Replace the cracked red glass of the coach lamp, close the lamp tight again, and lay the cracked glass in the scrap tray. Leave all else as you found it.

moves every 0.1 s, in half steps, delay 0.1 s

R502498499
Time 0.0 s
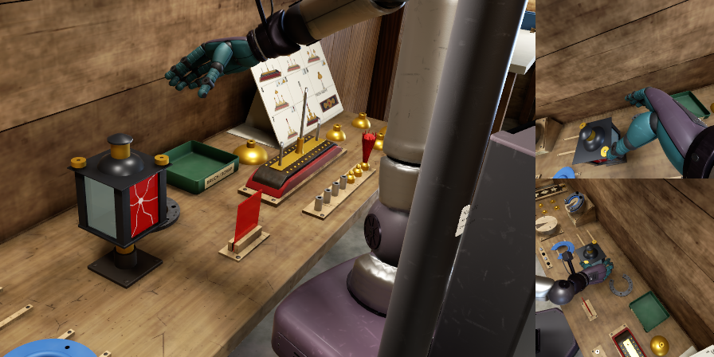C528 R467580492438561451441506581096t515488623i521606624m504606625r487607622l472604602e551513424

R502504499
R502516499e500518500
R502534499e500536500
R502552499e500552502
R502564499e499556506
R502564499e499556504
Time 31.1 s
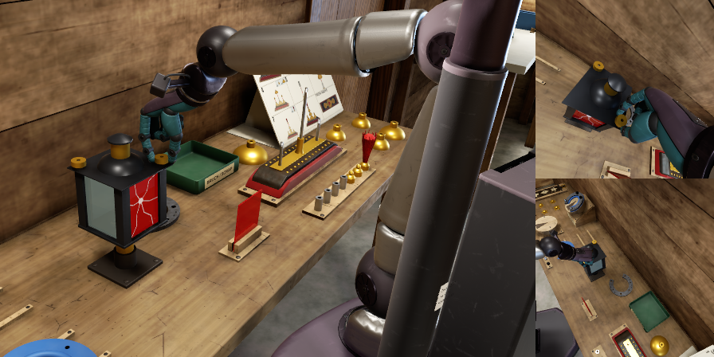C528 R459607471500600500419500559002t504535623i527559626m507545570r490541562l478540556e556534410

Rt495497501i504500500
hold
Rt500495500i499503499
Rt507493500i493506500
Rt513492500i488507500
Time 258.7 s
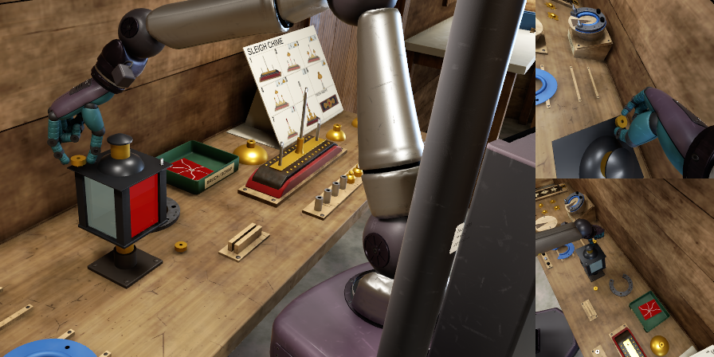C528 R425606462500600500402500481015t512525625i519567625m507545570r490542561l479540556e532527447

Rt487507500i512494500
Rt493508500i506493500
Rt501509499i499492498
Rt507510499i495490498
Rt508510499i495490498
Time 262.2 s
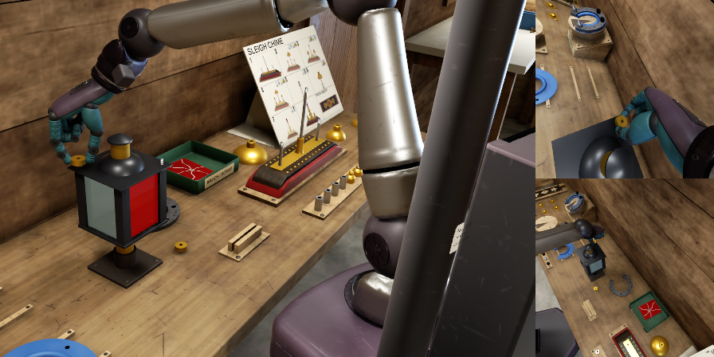C528 R425606462500600500402500481011t515528625i515563625m507545570r490542561l479540556e532527447

Rt501496500i501504500
Rt496498499i504503499
Rt490501500i510500500
Rt486505500i513496500
Rt488507500i512494500
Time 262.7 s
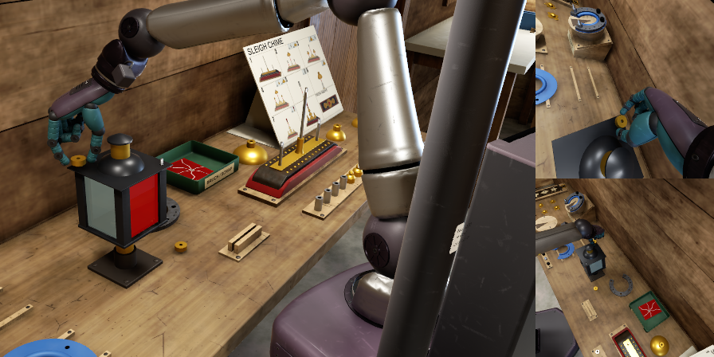C528 R425606462500600500402500481014t506526625i525566625m507545570r490542561l479540556e532527447

Rt495508499i505492499
Rt503509499i498491498
Rt508510499i494489498
Rt509507500
R502500499i495493498
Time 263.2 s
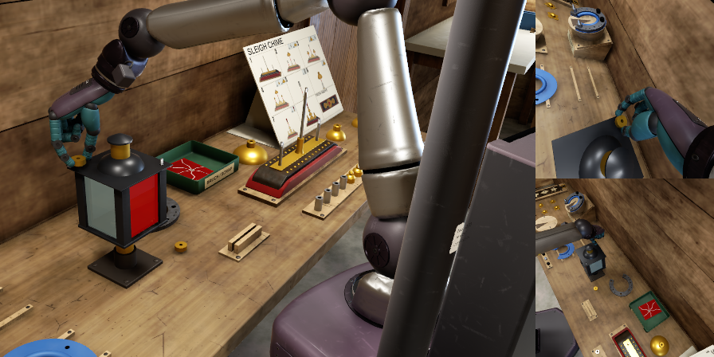C528 R425606463500600500402500481002t503534625i528557625m507545570r490542561l479540556e532527447

Rt509506499i495494497
Rt509506498i494494497
Rt511507498
Rt511507498i494494497
Rt512509498i495493497
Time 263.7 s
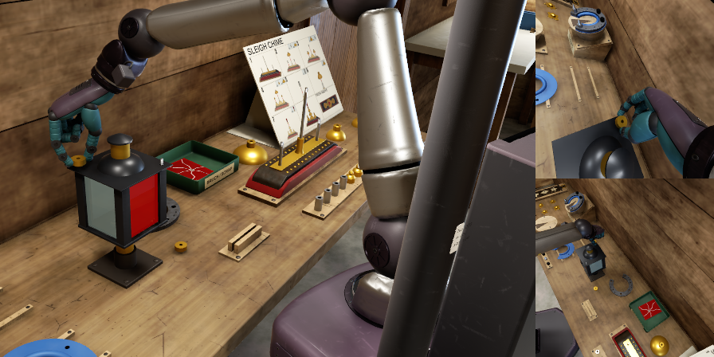C528 R425606462500600500402500481007t507530625i523560625m507545570r490542561l479540556e532527447

Rt512510497i495492497
Ri496491497
Rt505501500i496501500
Rt503498500i498503500
Rt502496500i500505500
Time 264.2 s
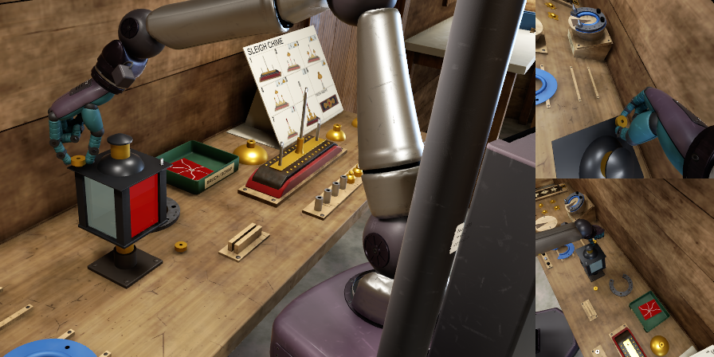C528 R425606462500600500402500481012t515527625i515564625m507545570r490542561l479540556e532527447

Rt499497500i503503500
Rt493499500i508501500
Rt487504500i512497500
Rt486507500i512494500
Rt491508499i507493499
